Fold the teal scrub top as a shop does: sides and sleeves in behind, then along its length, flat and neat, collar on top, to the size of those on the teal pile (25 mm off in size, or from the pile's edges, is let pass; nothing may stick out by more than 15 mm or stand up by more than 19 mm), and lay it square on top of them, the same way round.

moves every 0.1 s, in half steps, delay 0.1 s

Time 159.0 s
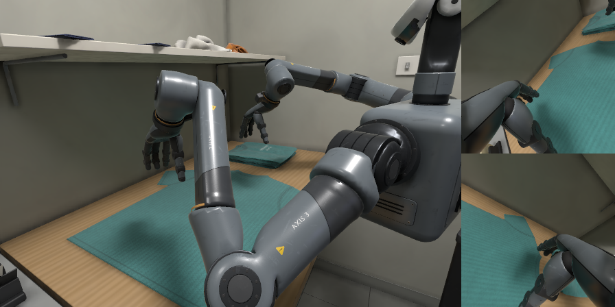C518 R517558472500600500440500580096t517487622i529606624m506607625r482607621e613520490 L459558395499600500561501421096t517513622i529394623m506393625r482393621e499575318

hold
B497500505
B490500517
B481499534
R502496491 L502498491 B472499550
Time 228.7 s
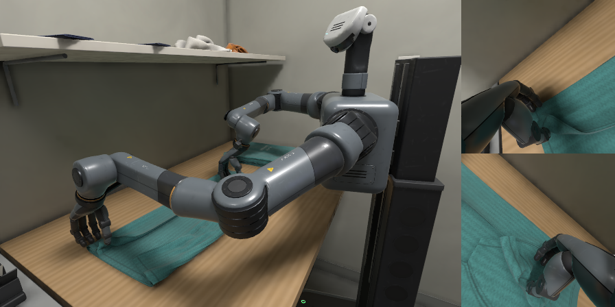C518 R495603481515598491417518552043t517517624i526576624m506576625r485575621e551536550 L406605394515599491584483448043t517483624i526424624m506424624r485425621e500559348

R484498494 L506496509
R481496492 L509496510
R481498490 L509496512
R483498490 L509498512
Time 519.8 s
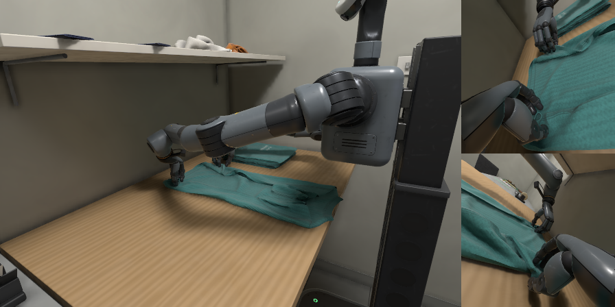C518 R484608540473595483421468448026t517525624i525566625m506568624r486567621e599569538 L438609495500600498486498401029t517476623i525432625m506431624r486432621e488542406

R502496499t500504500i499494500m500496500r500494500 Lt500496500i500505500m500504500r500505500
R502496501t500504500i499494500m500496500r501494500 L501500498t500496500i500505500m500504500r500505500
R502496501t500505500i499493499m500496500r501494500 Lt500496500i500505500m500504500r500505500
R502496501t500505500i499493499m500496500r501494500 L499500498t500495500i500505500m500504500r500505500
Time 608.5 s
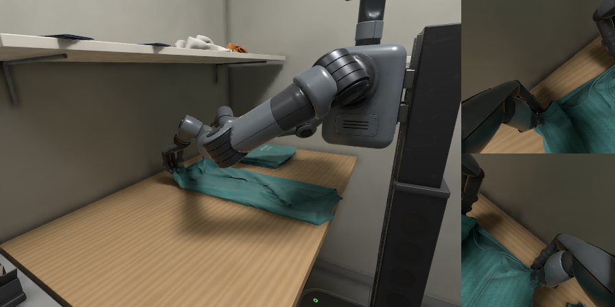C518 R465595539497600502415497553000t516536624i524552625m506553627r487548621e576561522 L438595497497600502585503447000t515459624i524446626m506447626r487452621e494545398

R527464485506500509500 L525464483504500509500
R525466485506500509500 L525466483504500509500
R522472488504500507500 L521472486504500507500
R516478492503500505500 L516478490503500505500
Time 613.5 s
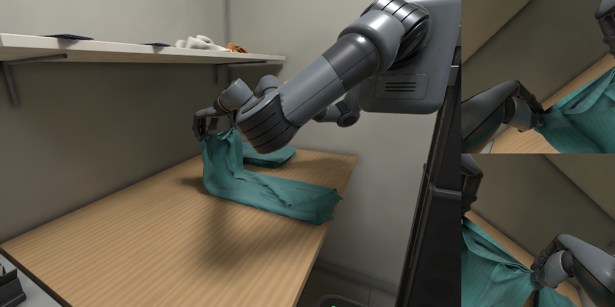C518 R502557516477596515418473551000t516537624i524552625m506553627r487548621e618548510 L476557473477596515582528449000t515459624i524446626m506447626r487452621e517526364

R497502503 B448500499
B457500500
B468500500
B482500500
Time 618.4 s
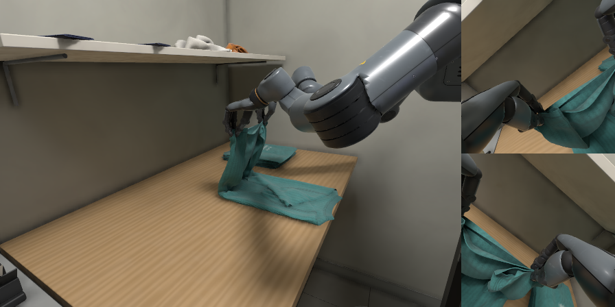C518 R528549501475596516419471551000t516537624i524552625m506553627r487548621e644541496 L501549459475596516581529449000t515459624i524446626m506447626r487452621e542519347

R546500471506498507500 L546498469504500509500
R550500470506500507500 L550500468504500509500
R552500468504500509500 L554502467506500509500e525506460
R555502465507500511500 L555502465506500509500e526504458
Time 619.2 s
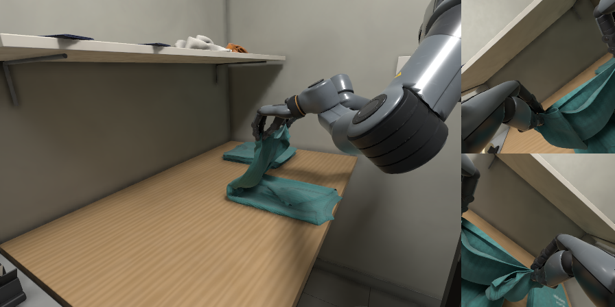C518 R550551487462589524424455548000t516537624i524552625m506553627r487548621e670545489 L523551444462589524576545452000t515459624i524446626m506447626r487452621e553524331

R553550466504500509500e573488477 L557550466506500509500e542510464
R552552468504500507500e567484478 L553554466504500507500
R548554469504500507500e557484481 L548554469504500507500
R542552472504500507500e546484486 L542552472503500505500
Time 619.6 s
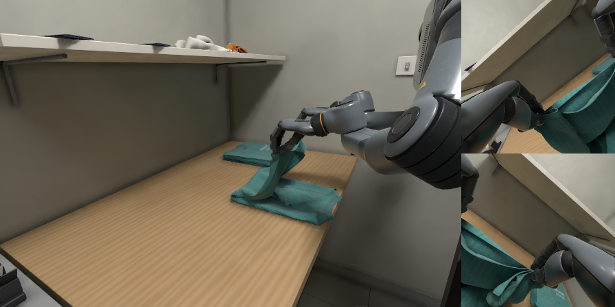C518 R562560480456585528428448545000t516537624i524552625m506554627r487548621e685542484 L535561437456585528572552455000t515459624i524446626m506447626r487452621e562526323

R539552475503500505500e537486490 L539554475503500505500
R536554478503500503500e529486492 L536554478503500505500
R532554479503500503500e521490494 L532552481
R528552482501500504500 L528550482501500502500
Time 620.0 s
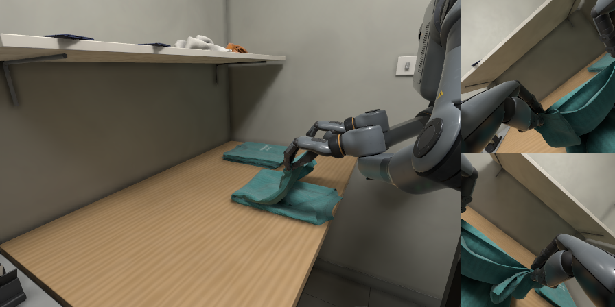C518 R570572474452583530430444544000t516537624i524552626m506554627r487548621e694539482 L543572431452582530570557456000t515459624i524446626m506447626r487452621e568528319

R523548486 L523548484501500502500
R519544487501500502500 L519544487501500502500
R516538490 L516538490
R513530493 L513532493502500501500
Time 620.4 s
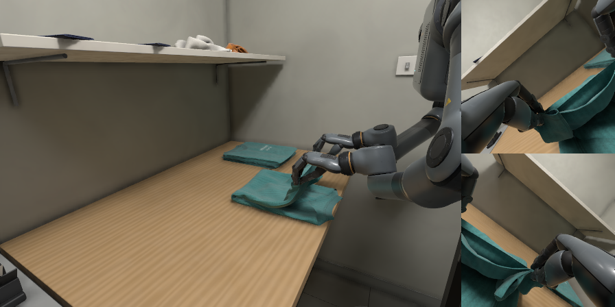C518 R576582471451581531431442544000t516537624i524552626m506554627r487548621e696538481 L549582428450581531569558457000t515459624i524446626m506447626r487452621e572530319

R507518496 L507518496
hold
hold
hold
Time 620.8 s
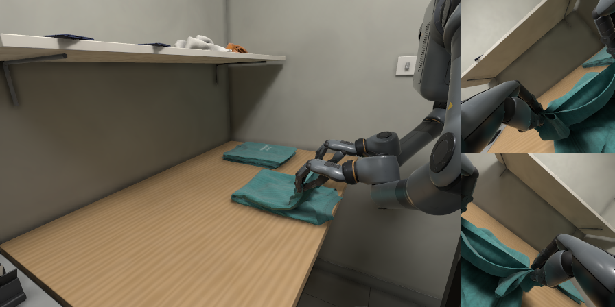C518 R578587470451581531431442544000t516537624i524552626m506554627r487548621e697538480 L550587427450581532569559458000t515459624i524446626m506447626r487452621e574531319

hold
hold
L499500498
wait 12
R500500500502500501500
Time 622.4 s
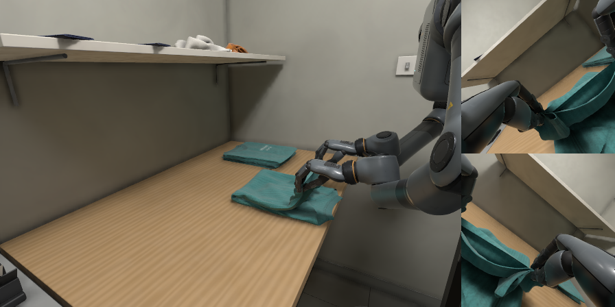C518 R577587470451581531431442544000t516537624i524552626m506554627r487548621e697538480 L550587427450581531569559457000t515459624i524446626m506447626r487452621e574531319

hold
hold
R498502492500494500500
R494504485500488500500 L502504499
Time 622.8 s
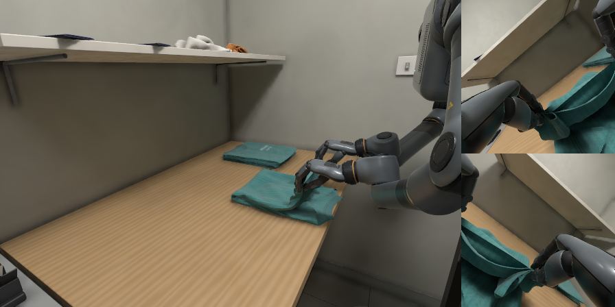C518 R577587470450581532432441543000t516537624i524552626m506554627r487548621e696538480 L550587427450581531569559457000t515459624i524446626m506447626r487452621e574531319

R493506481500486500500 L504508499
R494508479498486501500 L508510498
R497512480498486501500 L510512497
R502516483500490500500 L509514496
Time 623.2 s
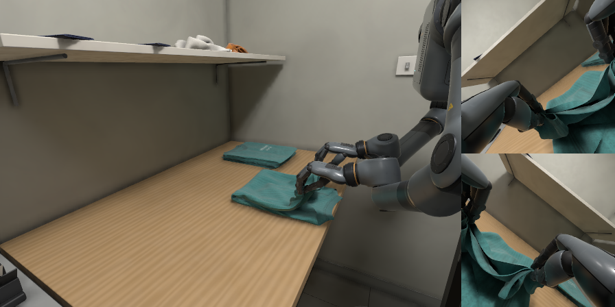C518 R576588465447581526428441536000t516537624i524552626m506554627r487548621e695538483 L551589426450581531569559457000t515459624i524446626m506447626r487452621e574531319

R507522488 L509520494
R510526491501498502500 L511526493
R515530494 L514528492501500502500
R515530496501500502500 L514528490501500504500e502506508
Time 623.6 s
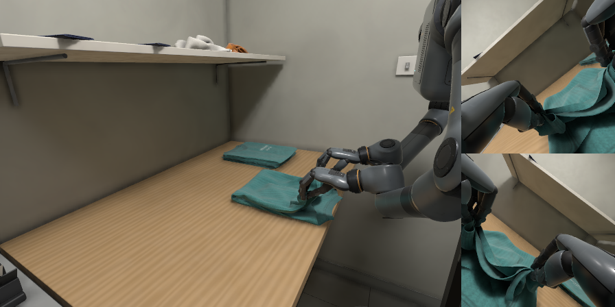C518 R577593463445580524427440533000t516537624i524552626m506554627r487548621e695538484 L554593425450581532568559458000t515459624i524446626m506447626r487452621e576532320

R510518497501500502500 L509518496
hold
hold
hold
hold
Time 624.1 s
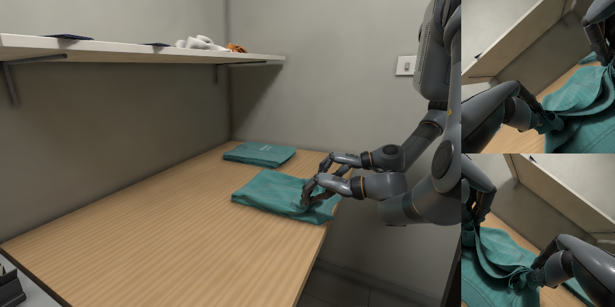C518 R579596463445580525427440533000t516537624i524552626m506554627r487548621e694538484 L555596424449580532568560458000t515459624i524446626m506447626r487452621e576533321

R511512501501506502500 L505512495
R520522505502510501500 L510524491502500501500
R520524507502512501500 L513526493
R519522508501512502500 L511522493501500502500
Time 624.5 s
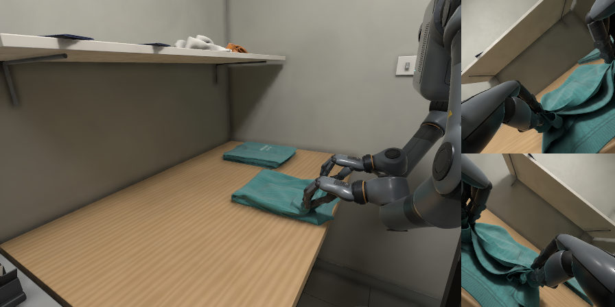C518 R582599463445579528430439536000t516537624i524552626m506554627r487548621e695538483 L556600423448579533567561458000t515459624i524446626m506447626r487452621e577534322

R514518505500510500500 L509518494
R511516503500508500500 L507516494
R509512502500508500500 L505512497
R506508500 L503508497
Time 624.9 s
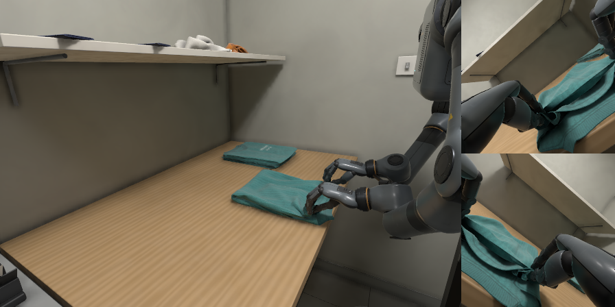C518 R585603465447579532433438541000t516537624i524552626m506554627r487548621e695539480 L558603422447579533567562458000t515459624i524446626m506447626r487452621e578535322

R502504501
hold
L501500502
hold
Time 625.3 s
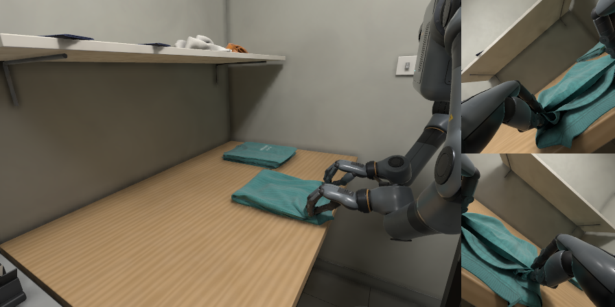C518 R585604465448579533433438542000t516537624i524552626m506554627r487548621e695540479 L558604422448579533567562458000t515459624i524446626m506447626r487452621e579535323

L500500500
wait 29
R504500499 L503500497
R507502496501500502500 L507502496501500502500
R509502496503500503500 L509504494503500503500
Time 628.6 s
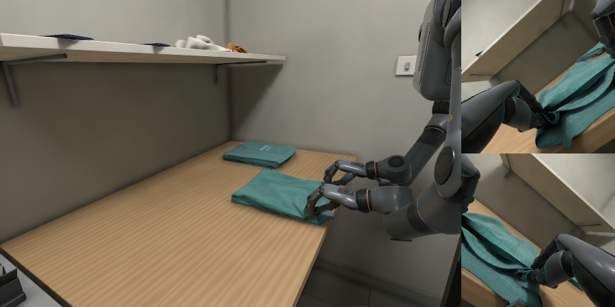C518 R586604465448579533433438542000t516537624i524552626m506554627r487548621e695540479 L559604422448579533567562458000t515459624i524446626m506447626r487452621e579536323

R511502495503502503500 L511504493503500503500
R509502496 L511502493
R507502496501500502500 L509502494501500502500
R505502497
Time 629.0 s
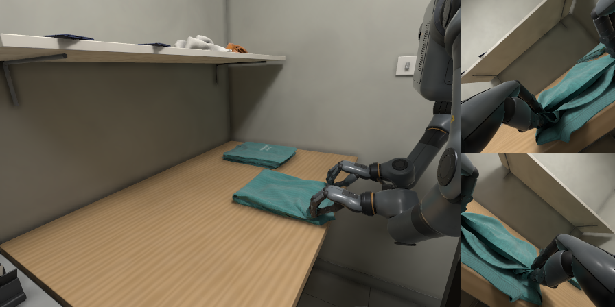C518 R587605464446577534435436541000t516537624i524552626m506554627r487548621e695540478 L561605421446577534565564459000t515459624i524446626m506447626r487452621e580536323

hold
hold
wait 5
R502500501 L498498499m500516491
Rt505533484i499482492m500489493r500504500 L495494495t506470484i499518491m500509494r500495501
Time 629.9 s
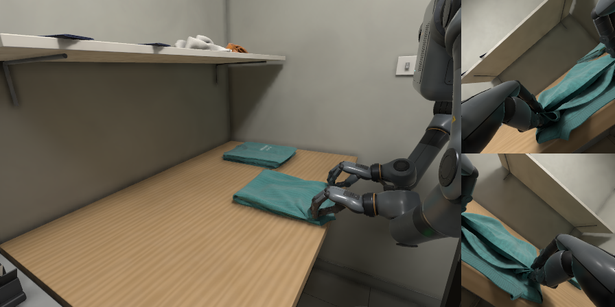C518 R588605463446577534435436541000t516537624i524553626m506554627r487548621e695539478 L561605420446577534565564459000t515459624i524446626m506447626r487452621e580536322

Rt502509495i500501498m500504496r499514501 L495494497t503495496i500500497m500494498r499485501
R498498501t501489499i501515500m500513499r498517500 L496496499t502516499i502484500m500487499r498482500
R498496501t501484500i502517499m500516498r498518500 L498496501t502520500i502484499m500483499
R500494500t501481500i502517498m500514499 L498494501t502522501i502484500r499491499
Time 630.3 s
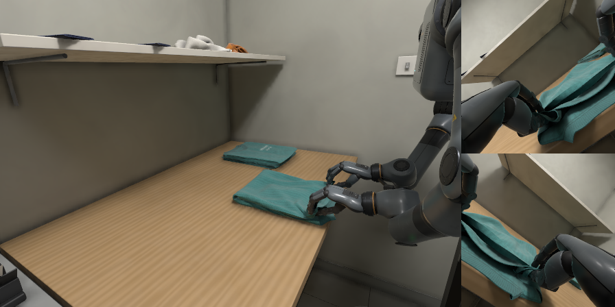C518 R588605464446577534435436541010t517535623i525561625m506562625r486562621e695539478 L560604420446577534565564459010t516464622i525438625m506438625r486437621e579535322

R502494499t500491500i501508499m500507499 L500494500t500510501i501494500m500494500r499493500
R504496499t500498500i500502500m500501500 L503496497t500502500i500499500m500499500
R505496497 L507496496i500502500
R509496494 L509496496t500498500
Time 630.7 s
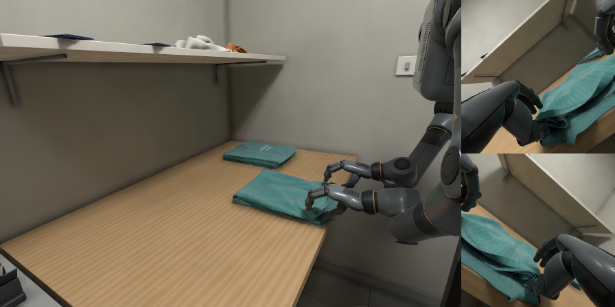C518 R589604463446577534435436541034t517522623i526572624m506571624r485570621e696539479 L560603419446577534565564459034t517479623i526428625m506429625r485429621e579535321

R513494493i500499500 L513496493
R514494490 L516494490
R517492487 L520490489
R521488486 L522488488
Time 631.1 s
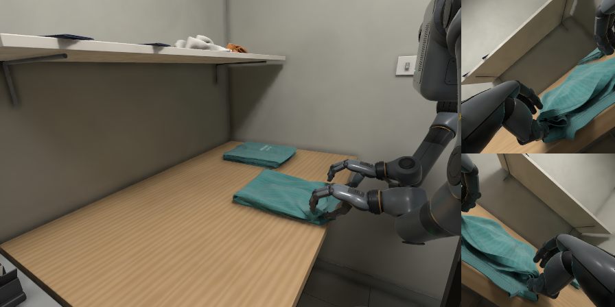C518 R591602461446577534435436541032t517522623i526571624m506571624r485570621e698538478 L563602418446577534565564459032t517477624i526429624m506429625r485429621e580534320

R520478489 L519480487
R514472492 L514472490
R504468501497500497500 L501470498497500497500
R492468510496500493500 L489470507496500493500e485486489
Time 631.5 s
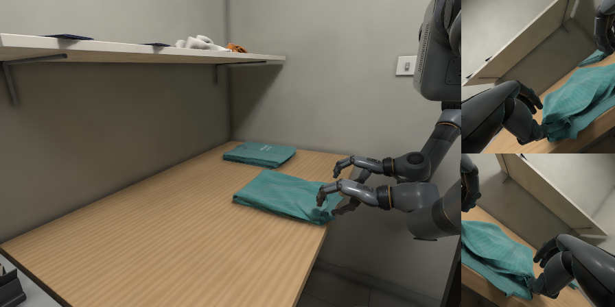C518 R595597459446577534435436541032t517522623i526571624m506571624r485570621e701536478 L567597415446577534565564459032t517477624i526429624m506429625r485429621e582532317

R484466517496500491500 L482470511495500489500e479484491
R480466518493500489500 L478470512493500487500
R478468520491500488500 L474470513491500488500
R476470521493500487500 L472470513493500487500
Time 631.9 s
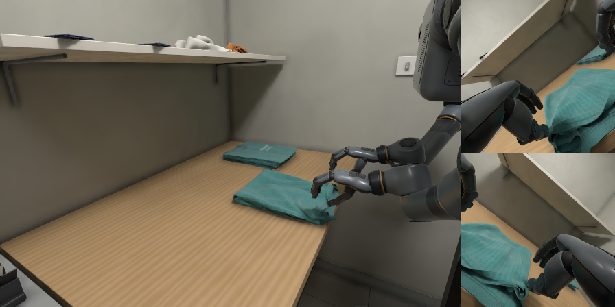C518 R592590463452583530430444544032t517522623i526571624m506571624r485570621e704533479 L563590417453583530570556456032t517477624i526429624m506429625r485429621e578529315

R476470521493500487500 L471472514493500487500
R474472521492500486500e494504502 L471474514493500487500
R474476521492500486500e488508503 L471476516493500487500
R474480521493500487500 L473480515493500487500
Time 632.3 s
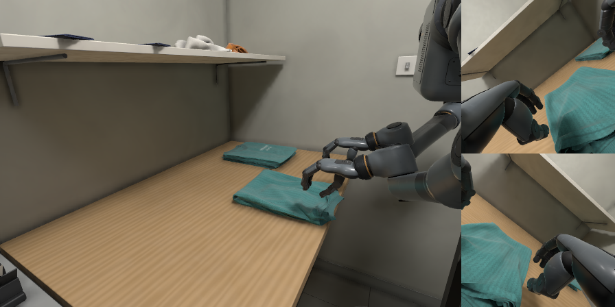C518 R587585467461589524425454547032t517522623i526571624m506571624r485570621e704533479 L557585420461589525575546453032t517477624i526429624m506429625r485429621e575526314

R476484521493500489500 L472484513493500489500
R479486516496500491500 L476486510494500491500
R487492507497500495500 L485492506
hold
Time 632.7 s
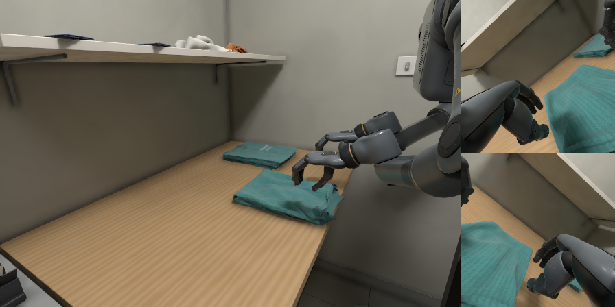C518 R582581470468593520421462549032t517522623i526571624m506571624r485570621e701535480 L552582423468593520578538451032t517477624i526429624m506429625r485429621e571525314

R500500500 L500500500
hold
Rt499497500i500503500m500504500r500504500 L502500499t500503500i500497500m500497500r500497500
R503502497501500502500t499491500i501509500m500509500r499510500 L506502498t500509500i501491500m500492500r499492500
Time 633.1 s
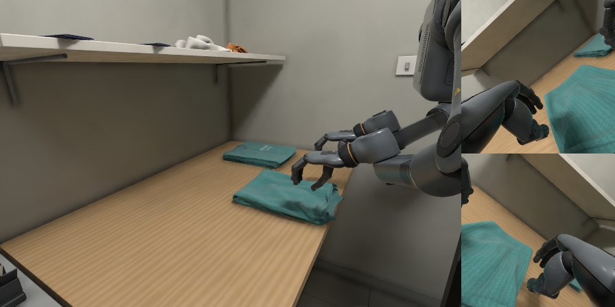C518 R582581470468593520421463549032t517522623i526571624m506571624r485570621e700536480 L552582423468592520578538451032t517477624i526429624m506429625r485429621e571525315

R508506492503500503500t500486500i501514500m500514500r499513500 L511506495501500502500t500514500i501486500m500486500r499487500
R513508488503500503500t500483500i502517500m500517500r499515500 L514508492503500505500t500517500i502484500m500483500r499485500
R515510486503502505500t500482500i502517500m500518500r498517500 L518510491503500505500t500518500i502483500m500482500r498482500
R517514485504502507500t500482500i502517500m500518500r498519500 L518514491503500505500t500518500i502483500m500482500r498482500
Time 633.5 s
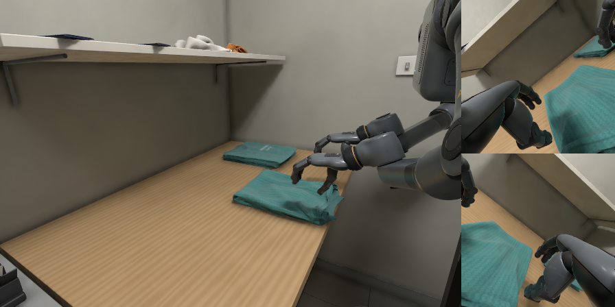C518 R584583469466592521422460549064t517507624i527588625m506587625r484586622e702535479 L554583422466591521577541451063t517493624i527413625m506413625r484414621e572525314

R517516485504500507500t500483498i501515499m500517500r499515499 L518516491503500505500t500518498i502484499m500483500r499485500
R517518485504498507500r499510499 L520518491504500507500
R517520485504500507500i500504499r499506499 L522520490504500507500r499494499
R517524485504500507500 L522524488506500507500e507506502
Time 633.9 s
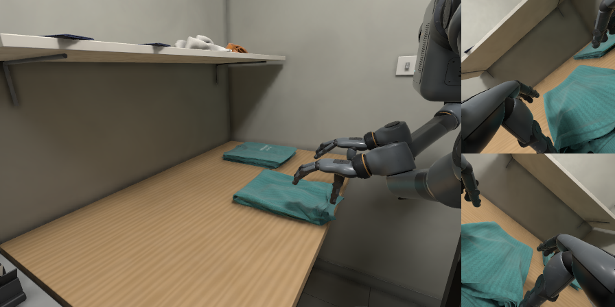C518 R587586466461589524425454547096t517488622i529605624m506607625r482604621e704534478 L558586420461589524575546452096t517512622i529394624m506394625r482396621e575526313

R517526485504500507500r500502500 L518526489506500509500r500497500
R515528486506500509500 L516528492506500509500
R513530488506500509500 L516530492504500509500
R513534488504500509500 L519534493504500509500
